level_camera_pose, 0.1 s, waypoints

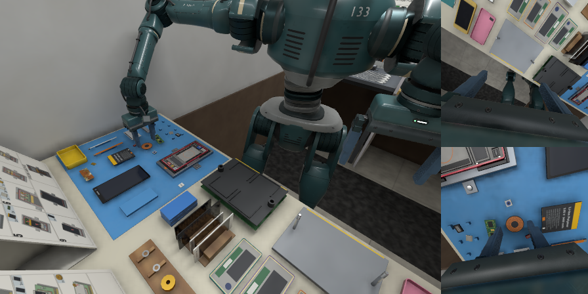R -267 497 655, 0 100 0, -69 0 -72, 52. L 296 260 283, 0 100 0, -92 0 40, 110. Base. Camera 532, 2 62 78, 100 -3 0
R433624414500600500431500428052 L574565321500600500408500540110 B500500500

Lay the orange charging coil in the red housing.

R433625414500600501431500428052
